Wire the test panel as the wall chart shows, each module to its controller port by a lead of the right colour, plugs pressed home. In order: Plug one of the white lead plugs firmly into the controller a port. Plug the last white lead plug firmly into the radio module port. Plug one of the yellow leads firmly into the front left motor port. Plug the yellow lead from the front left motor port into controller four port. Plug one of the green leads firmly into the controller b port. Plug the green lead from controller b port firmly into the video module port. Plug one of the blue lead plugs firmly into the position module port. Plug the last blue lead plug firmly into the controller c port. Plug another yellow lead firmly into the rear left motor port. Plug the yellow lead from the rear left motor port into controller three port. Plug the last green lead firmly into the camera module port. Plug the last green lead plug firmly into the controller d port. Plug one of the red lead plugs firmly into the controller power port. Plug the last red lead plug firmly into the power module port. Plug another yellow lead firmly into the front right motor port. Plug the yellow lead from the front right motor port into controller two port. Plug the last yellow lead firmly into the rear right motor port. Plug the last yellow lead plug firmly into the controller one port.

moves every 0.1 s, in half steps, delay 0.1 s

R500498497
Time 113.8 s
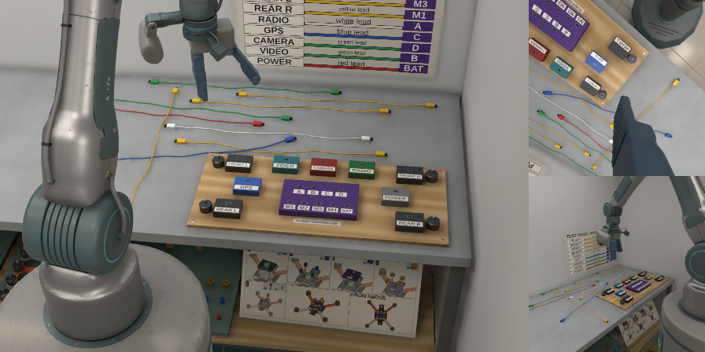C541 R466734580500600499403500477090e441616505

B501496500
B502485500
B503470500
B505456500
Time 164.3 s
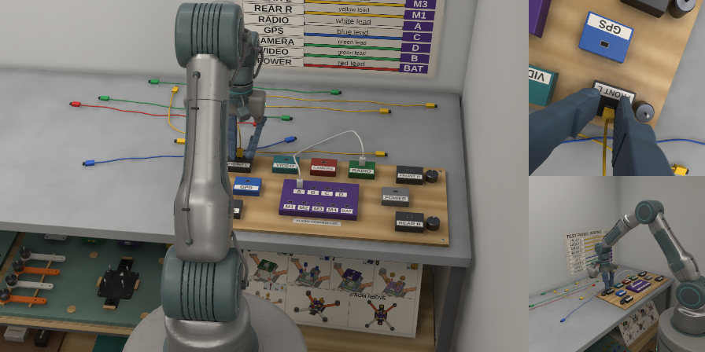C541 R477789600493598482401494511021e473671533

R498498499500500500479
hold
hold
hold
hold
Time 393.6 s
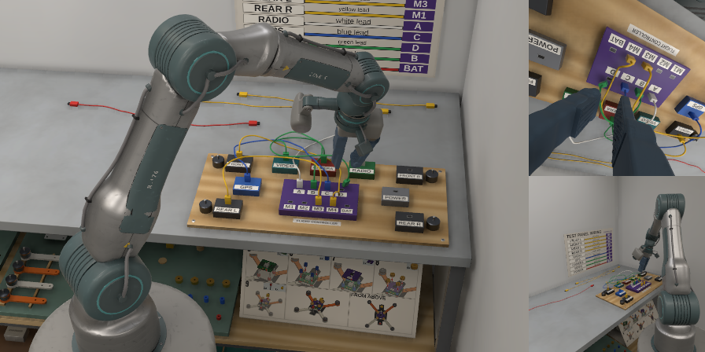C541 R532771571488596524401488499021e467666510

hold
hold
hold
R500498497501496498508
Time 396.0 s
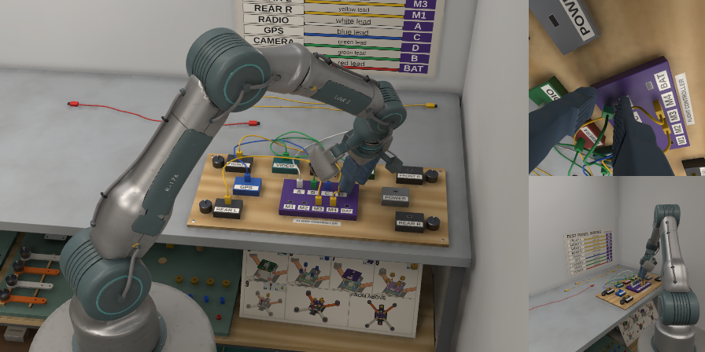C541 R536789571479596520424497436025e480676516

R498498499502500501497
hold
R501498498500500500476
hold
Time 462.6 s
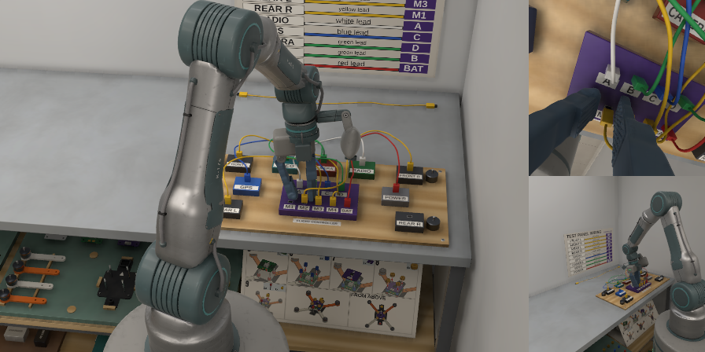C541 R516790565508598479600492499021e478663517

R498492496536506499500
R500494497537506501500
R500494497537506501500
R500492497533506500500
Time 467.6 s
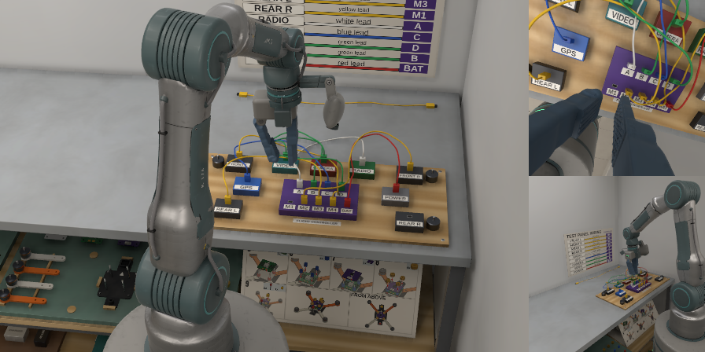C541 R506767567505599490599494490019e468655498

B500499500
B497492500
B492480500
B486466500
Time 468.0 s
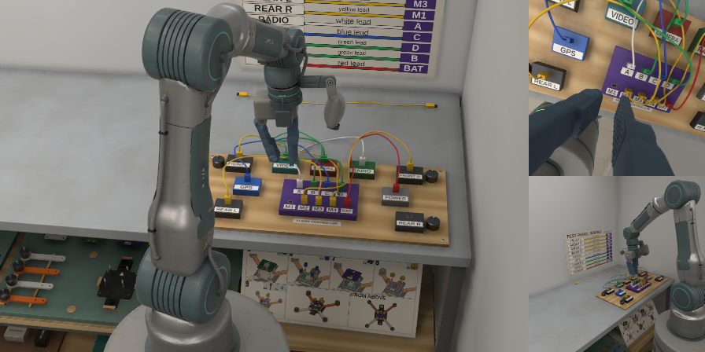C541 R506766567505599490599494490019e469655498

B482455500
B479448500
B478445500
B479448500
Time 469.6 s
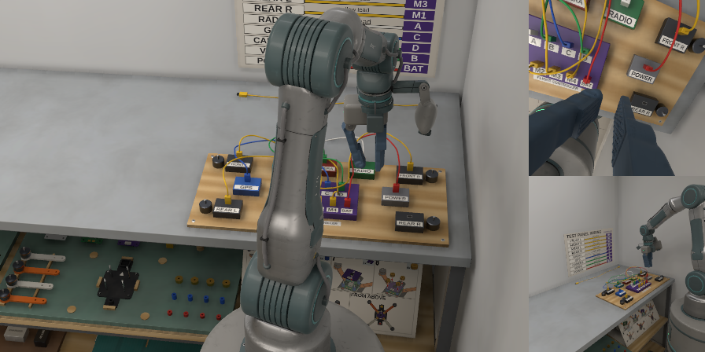C541 R549767561505599491599494490019e511655492

R502476504500456500500
R504482508500450500500
R508488513500448500500
R508490516501446498500
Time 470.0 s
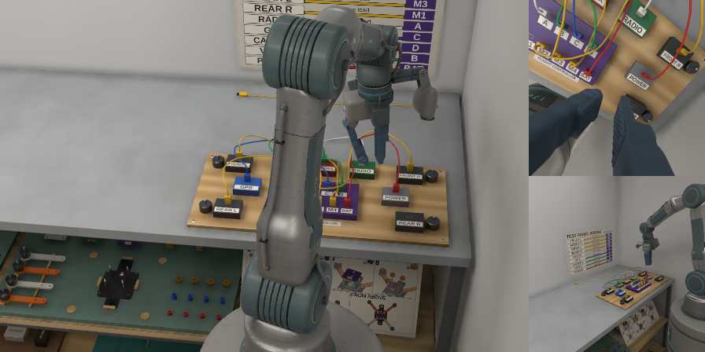C541 R550763562507599492598494520019e510655490

R508492516501446498500
R507492518500446500503
R510494520500446500503
R510494520501448498500
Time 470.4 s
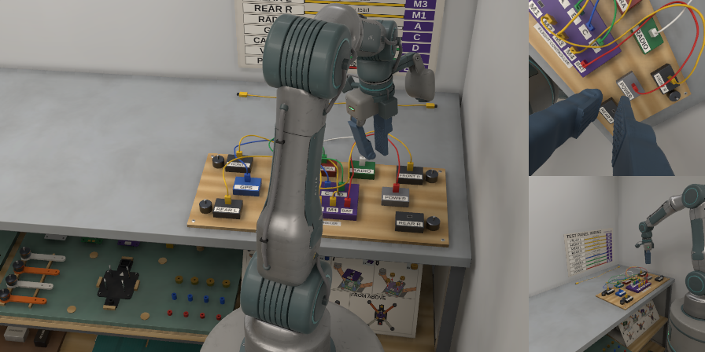C541 R552761566510599496582494557019e510655491

R510496520503448500500
R509496522502446501500
R510498523502446504500
R509498524504448505500
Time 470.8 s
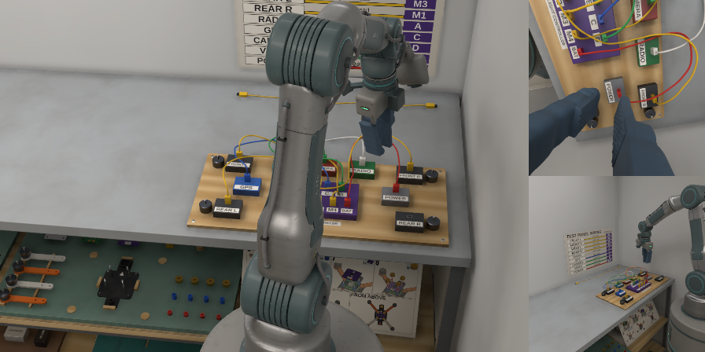C541 R554761571510599500553494584022e512656493

R507498523504448505500
R509498522502448507500
R510500523501448508500
R509500524501448508503
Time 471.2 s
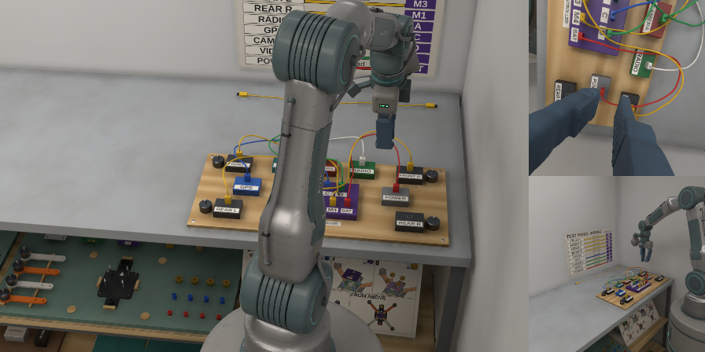C541 R556761577504600505517494598022e514657497

R509500524501448508500
R509500522501448508500
R510502523498448509500
R509502524498448509500
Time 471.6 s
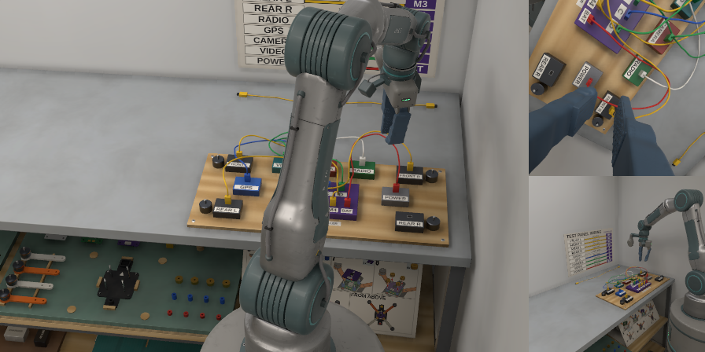C541 R559762582495600505478494597025e519659503

R509504524496446509500
R510502523496446509500
R512502524494448508500
R512502524494448508503
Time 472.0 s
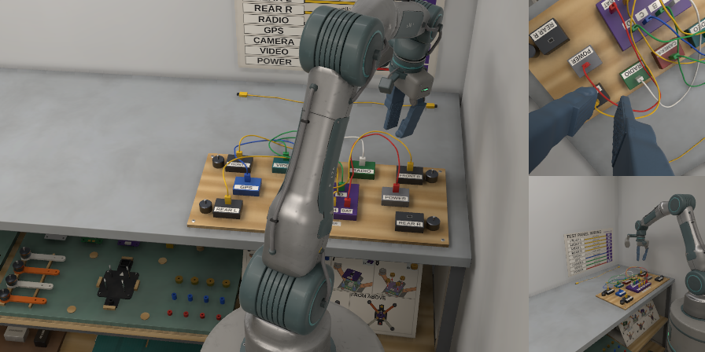C541 R561763588487599499442494582025e525664512

R512504524492446507500
R513504522492446507500
R512504524491448506500
R513504525489448504500
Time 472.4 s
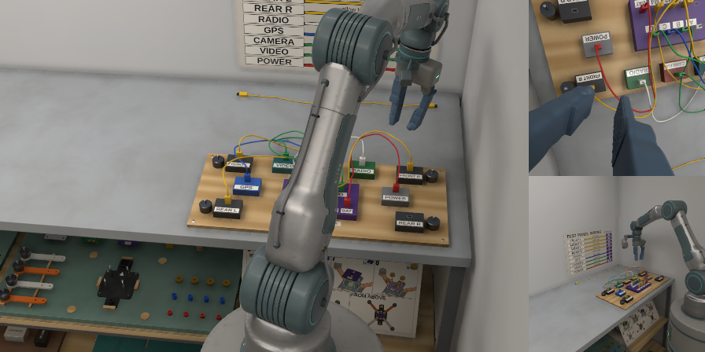C541 R564764594484598487415493553028e530672523

R513506525489448504500
R515506524488448503500
R516506525488448503500
R517506528487448500500
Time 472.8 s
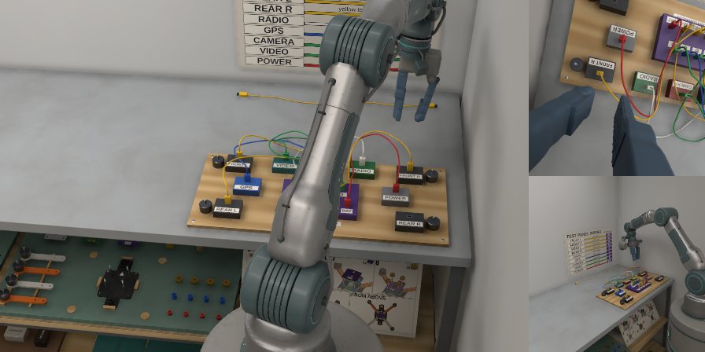C541 R568765600489596474402493517028e533681534

R518506526487448498500
R518506526487448498503
R519506527487448498500
R521506528486448495500
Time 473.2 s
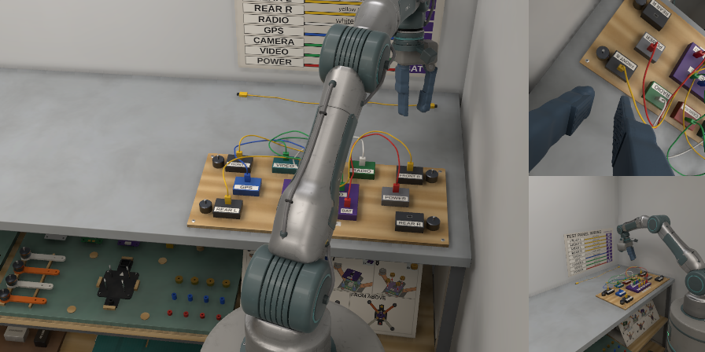C541 R572767606501593462403493479029e533691544

R520506530486448492500
R519508532486448492500
R520508533487448490500
R523508533488448489500
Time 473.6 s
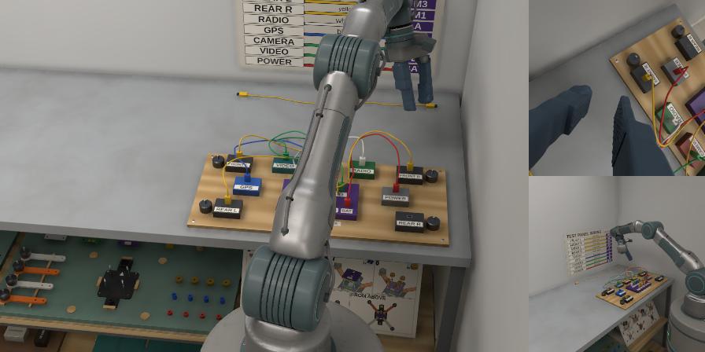C541 R576769613521588457418492444031e531700552

R522508534490448487500
R522510537490448487500
R523508540491448486500
R523510540492450481500
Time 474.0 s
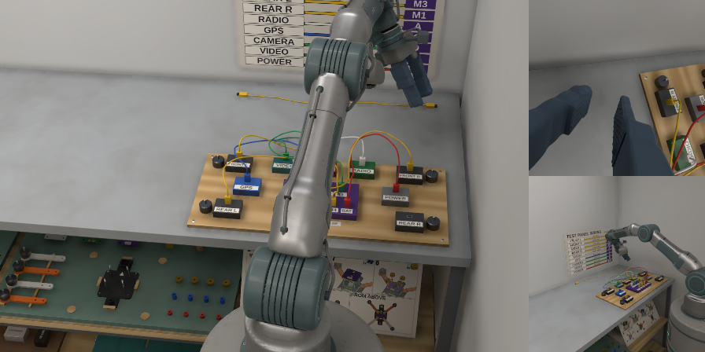C541 R581772621544582462444491417031e526703556

R523510543493450480500
R523512545496450479500
R527514548497452478500
R529518552498456473500
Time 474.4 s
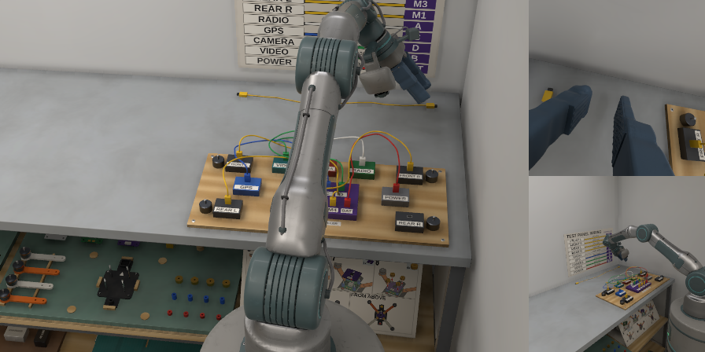C541 R587775631566572478477491403031e522702556

R535528564497472465500
R537536571497488458500
R533544563497496458500
R525542544499496462500
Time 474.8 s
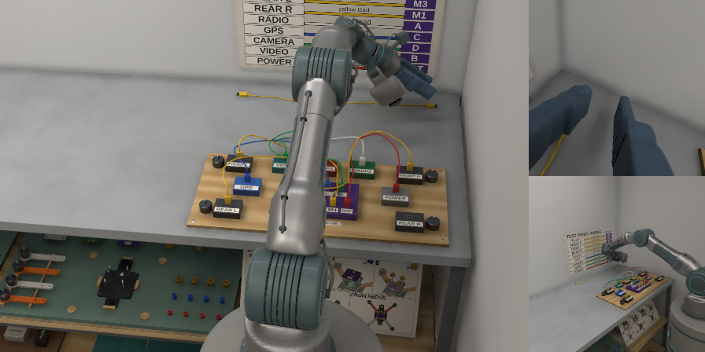C541 R594781645584553492497489401031e521714563

R514536521502496474500
R506532505502498487500
R501516498502500494500
hold
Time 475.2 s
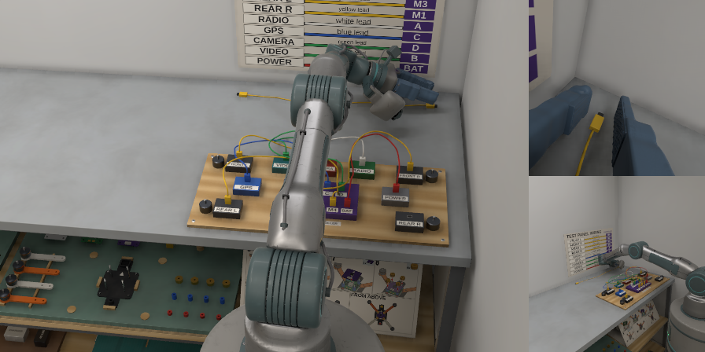C541 R598790651593537493497489401031e520731569

R498498496
hold
hold
hold
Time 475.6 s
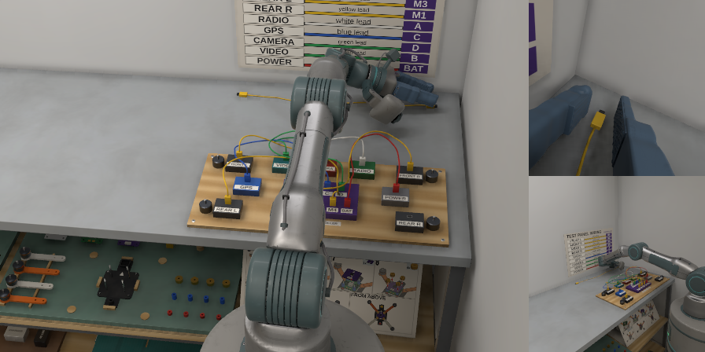C541 R598791651593535493497490401031e520732569

R500500500500498500496
R503502502500498500492
R505504504
R504504505
R502508501
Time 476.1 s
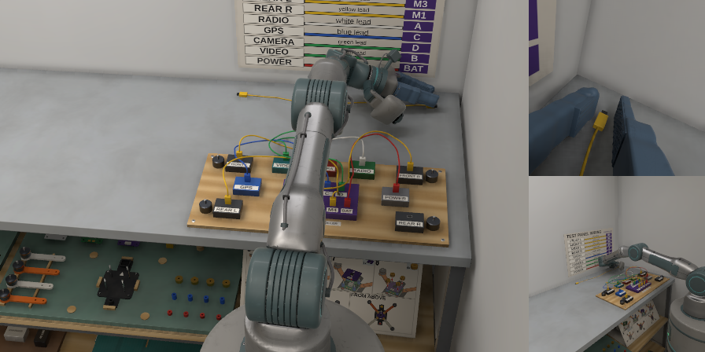C541 R599792652593536494497489401023e521734569

R500512497
R498512496
R497508498
hold
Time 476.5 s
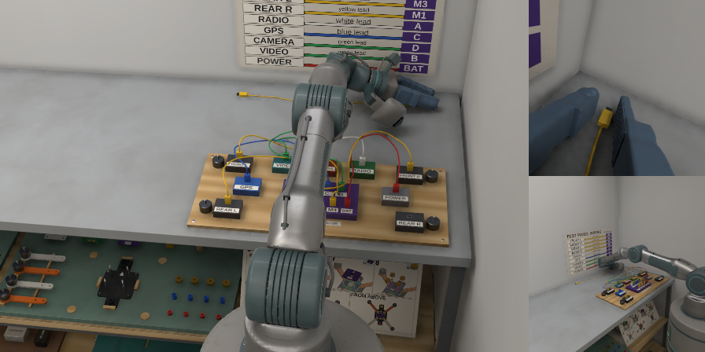C541 R599794653593535494497490401023e521737570

hold
R498506496499498502477
hold
hold
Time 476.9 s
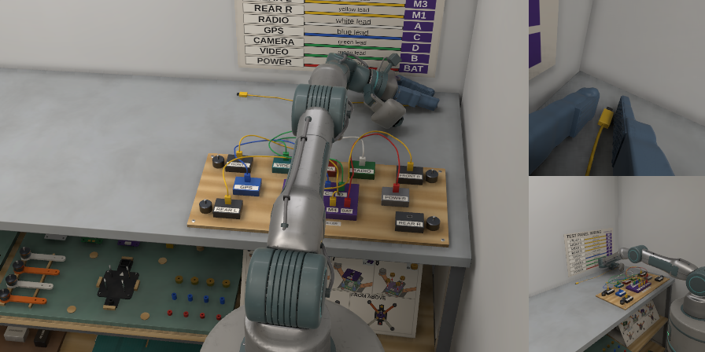C541 R599794653593535494498491400022e521737570

R498504496497500500500
hold
hold
hold
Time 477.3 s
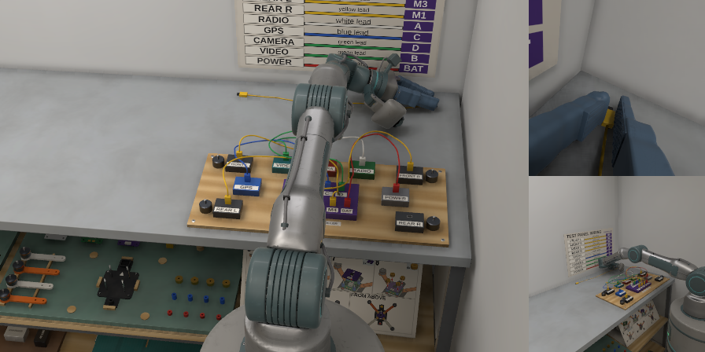C541 R599795653593535495498490400011e521737570

hold
R498480493501506506500
R495456486500512513500
R493438470503520522500
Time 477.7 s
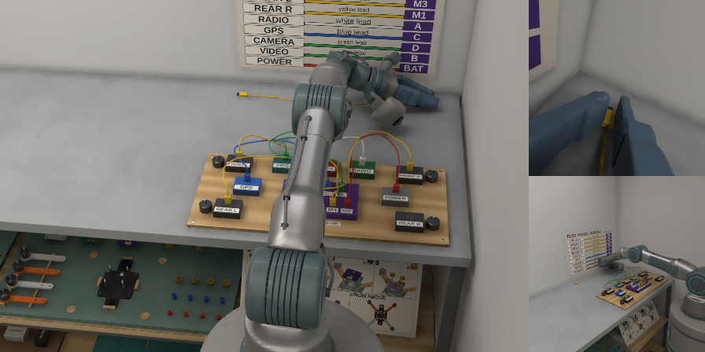C541 R599793653592538492496490401010e521737570

R486442449506530532500
R481450433508536539500
R475458423509536542500
R471462415511536541500
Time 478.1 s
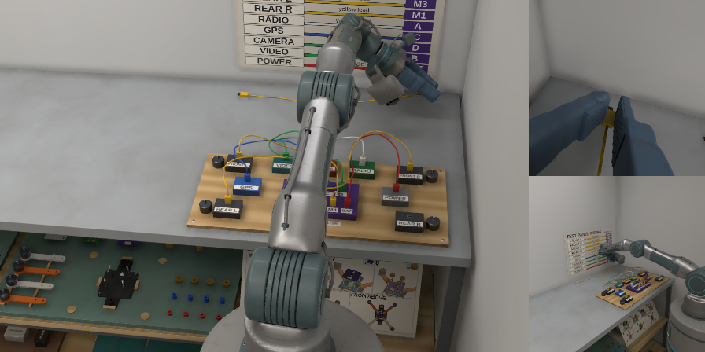C541 R596782642577559476477491403010e523728567

R470468410513538540500
R470472407517538538500
R470474407518538536500
R468474406521538536500
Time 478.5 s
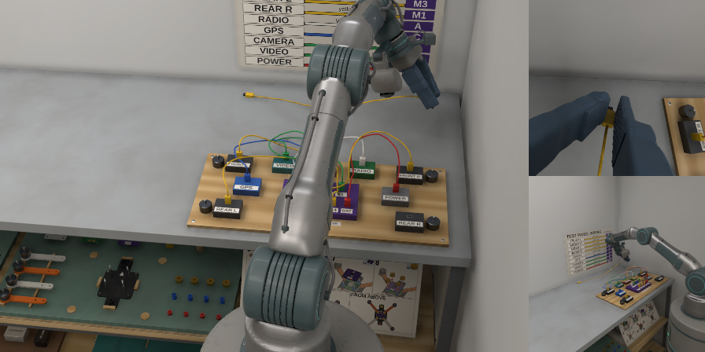C541 R590776624550580467454492411010e528708558

R468478406522538534500
R467480405525538534500
R467482405526538532500
R470484404527538528500
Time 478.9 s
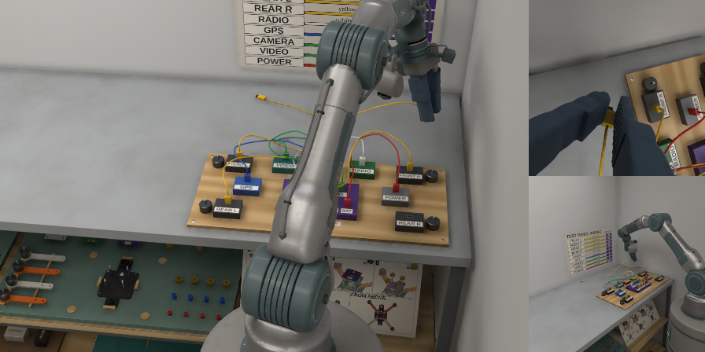C541 R584772604520594473434493425010e532687541

R470488404528538526500
R470488404529538525500
R470490404529538522500
R472494404530538517500
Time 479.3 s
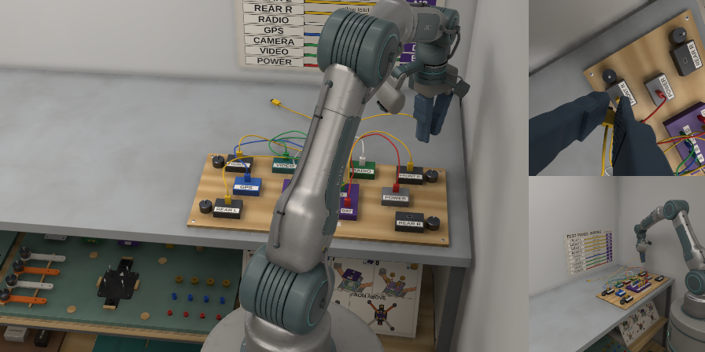C541 R577769584497600491417493445010e531670519

R472498404529538515500
R472502404529540512500
R475510403526542509500
R477524405516544505500
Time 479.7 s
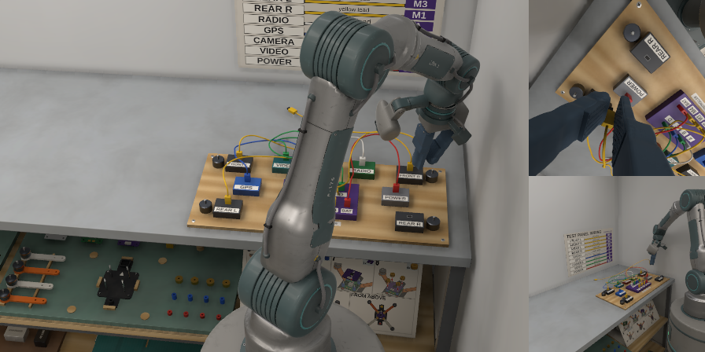C541 R572770564488598516405493470010e524659497

R480538414506542502500
R483552442499534502500
R489562469497522500500
R491556488498510499500
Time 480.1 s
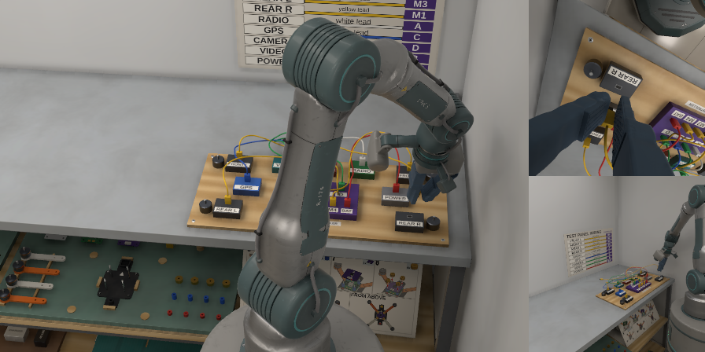C541 R568780549492597523400492498010e518655486

R491540496
R494518498
R497504498500500500500
hold
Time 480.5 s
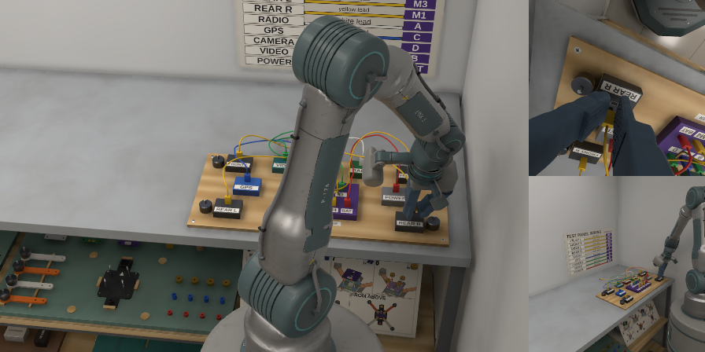C541 R567788548493597523400493501010e522657489

hold
R494504498
R490510500502500501500
R490512500
R496508499
